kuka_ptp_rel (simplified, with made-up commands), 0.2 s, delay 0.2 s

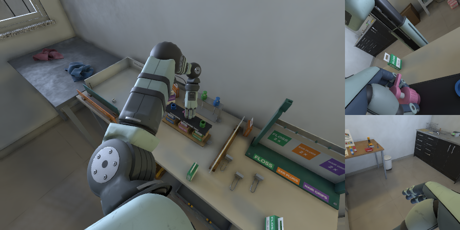R joints 168 8 18 92 83 -34 83, 470 -373 1324, 63 -26 -73, -57 -79 -21, 81, tips 13 -10 103, 18 89 104, 3 90 105, -11 90 102. L joints 115 39 -18 63 -50 -79 -121, 415 440 946, -1 0 -100, 57 82 -1, 25, tips 14 -20 105, 18 -58 106, 3 -57 106, -10 -52 102. Torso joints 787. Base. Head 58 50. Camera 97 66 1515, 34 55 -77, 85 -53 0

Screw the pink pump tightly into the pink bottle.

R: PTP_REL {A1 0.02, A2 0.05, A3 -0.02, A4 0.03, A5 -0.02, A6 0.03, A7 0.00}
L: PTP_REL {A1 1.77, A2 1.57, A3 -0.06, A4 2.00, A5 1.60, A6 2.60, A7 3.24}
L: GRIP(29.2)
L: SET_thumb({thumb_x 0.3, thumb_y 2.8, thumb_z -0.2})
L: SET_index({index_x 0.1, index_y -2.8, index_z 0.2})
L: SET_middle({middle_x -0.1, middle_y -2.7, middle_z 0.2})
L: SET_ring({ring_x 0.0, ring_y -1.9, ring_z 0.0})
